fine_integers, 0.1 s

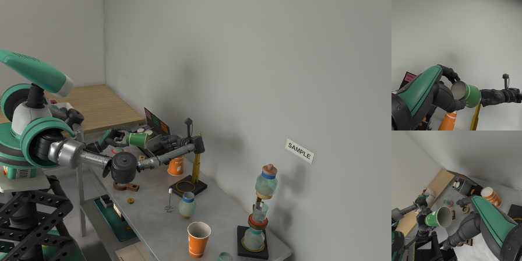R 541 -243 995, -72 63 -30, 70 67 -27, 96, tips 15 -12 123, 24 105 124, 7 106 126, -10 40 66, -21 39 60. L 441 -122 982, 75 -66 2, -47 -55 -69, 48, tips 15 -13 124, 24 -76 126, 7 -76 125, -10 -41 63, -21 -39 57. Base. Camera -206 -1459 1795, 55 70 -45, 81 -57 10
54140,-24344,99518,-9073,-16573,-3002,9600,1490,-1230,12297,2390,10538,12444,671,10603,12578,-958,3993,6580,-2097,3942,5983,44075,-12189,98216,-15995,14791,-22241,4823,1490,-1310,12406,2386,-7639,12566,669,-7627,12512,-993,-4070,6347,-2092,-3917,5726,0,0,0

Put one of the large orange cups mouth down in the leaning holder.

54776,-29197,99213,-9810,-17349,-2812,9600,1501,-1239,12264,2376,10504,12463,665,10622,12576,-962,3989,6571,-2076,3944,5999,44687,-8968,98144,-17758,15020,-20600,4454,1491,-1556,12388,2381,-7543,12509,667,-7477,12479,-1005,-4048,6359,-2054,-3912,5715,2,11,0
